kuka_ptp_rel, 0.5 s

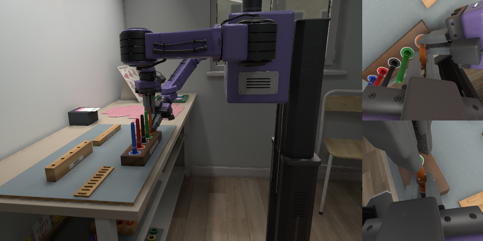R joints 96 63 45 119 -16 -13 -94, 423 -112 868, 22 79 -57, 96 -27 0, 14. L joints 90 2 84 85 -59 -101 65, 426 -103 943, 0 0 -100, -77 -64 0, 12. Torso joints 777. Base. Camera 158 915 1183, 13 -96 -26, -99 -13 -3

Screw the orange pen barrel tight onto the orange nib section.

R: PTP_REL {A1 -0.43, A2 -0.02, A3 0.27, A4 -0.15, A5 0.02, A6 0.02, A7 -0.20}
R: GRIP(0.3)
L: PTP_REL {A1 -8.13, A2 0.13, A3 7.86, A4 0.16, A5 -4.20, A6 -9.48, A7 -54.79}
L: GRIP(6.4)
SET_torso({t1 1.3})
